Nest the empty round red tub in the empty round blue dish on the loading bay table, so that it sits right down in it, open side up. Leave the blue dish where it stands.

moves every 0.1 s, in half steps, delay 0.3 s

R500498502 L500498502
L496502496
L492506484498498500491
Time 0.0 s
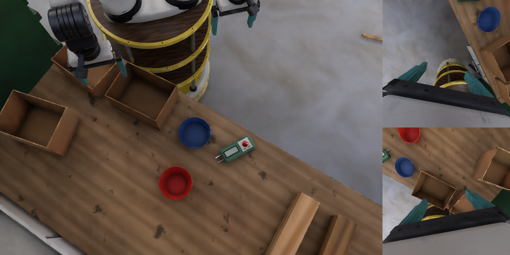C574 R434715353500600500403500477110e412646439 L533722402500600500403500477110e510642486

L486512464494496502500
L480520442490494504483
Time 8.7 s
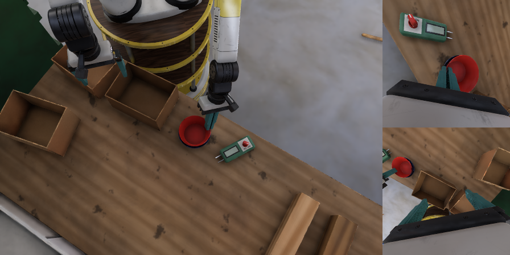C574 R434715353500600500403500477110e412646439 L515780334486591461409472469004e523665432

hold
hold
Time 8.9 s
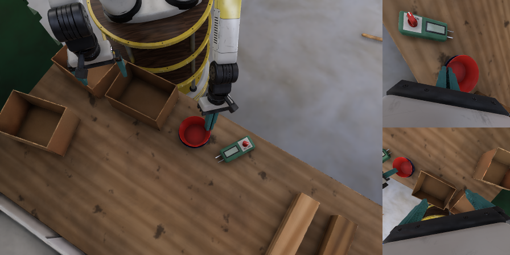C574 R434715353500600500403500477110e412646439 L515781334486591461409472469015e523665431

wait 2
L500490506
L502478510500500500505
L506458518
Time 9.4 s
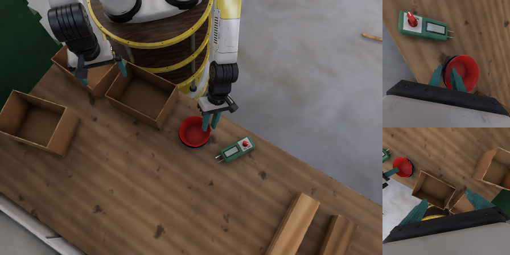C574 R434715353500600500403500477110e412646439 L515781334486591461409472469026e523665431

L508442522500500500528
L508426524
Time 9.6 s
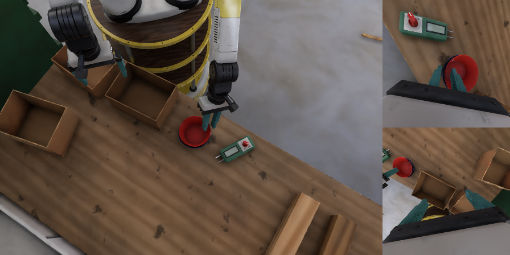C574 R434715353500600500403500477110e412646439 L515780334486591461409472469026e523665431

L506418522500500500540
L504420520500500500526
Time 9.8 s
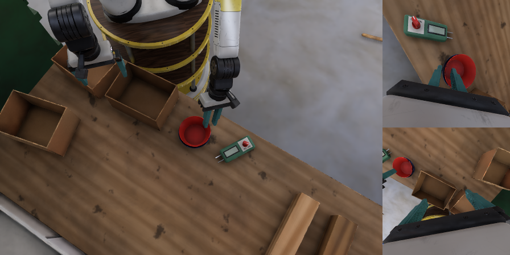C574 R434715353500600500403500477110e412646439 L515776335486591461409472469026e523663434

L504432516500500500514
L502452510
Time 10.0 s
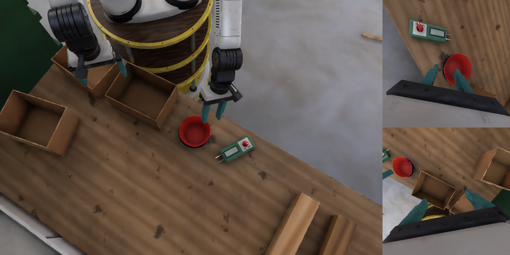C574 R434715353500600500403500477110e412646439 L516768338486591461409472469047e522659439

L502472508
L502486504
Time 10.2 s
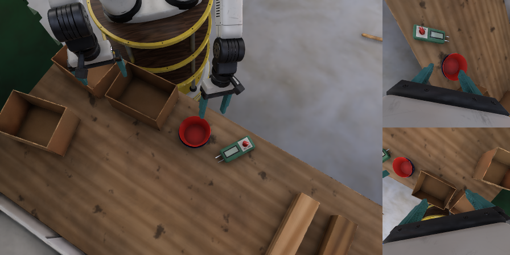C574 R434715353500600500403500477110e412646439 L517758340486591460409472469081e521655445

hold
hold
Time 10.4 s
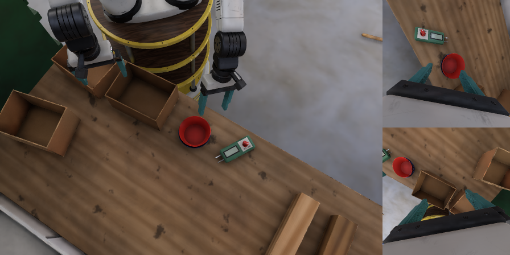C574 R434715353500600500403500477110e412646439 L517753341486591460409472469081e520654448

hold
hold
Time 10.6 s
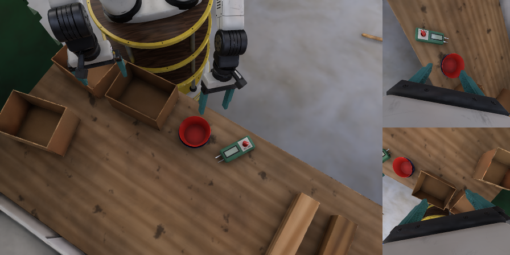C574 R434715353500600500403500477110e412646439 L518752341486591460409472469081e520653448

hold
L498500504
hold
L498498502
hold
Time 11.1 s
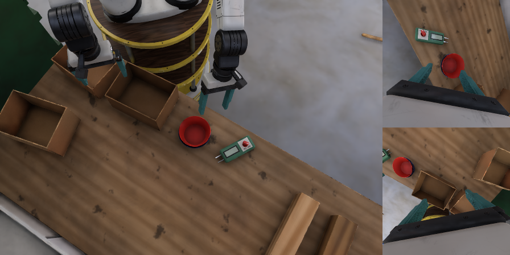C574 R434715353500600500403500477110e412646439 L518752341486591461409472469081e520653448

hold
hold
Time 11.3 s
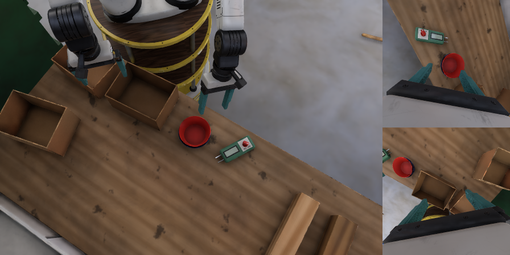C574 R434715353500600500403500477110e412646439 L517752341486591461409472469081e520653448

hold
hold
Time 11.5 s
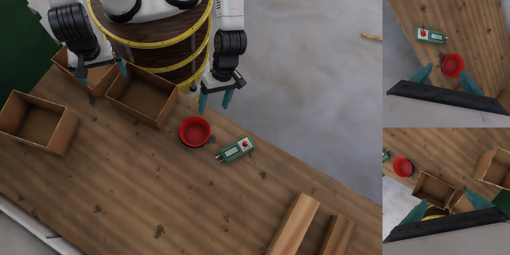C574 R434715353500600500403500477110e412646439 L517752341486591461409472469081e520653448

hold
hold
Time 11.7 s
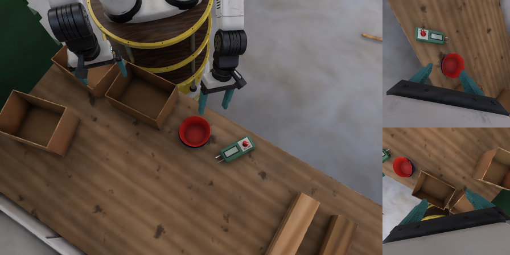C574 R434715353500600500403500477110e412646439 L517752341486591461409472469081e520653448

hold
hold
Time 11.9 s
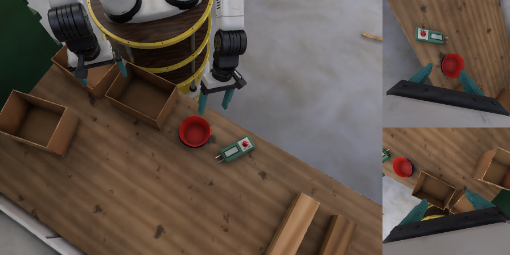C574 R434715353500600500403500477110e412646439 L517752341486591461409472469081e520653448

done
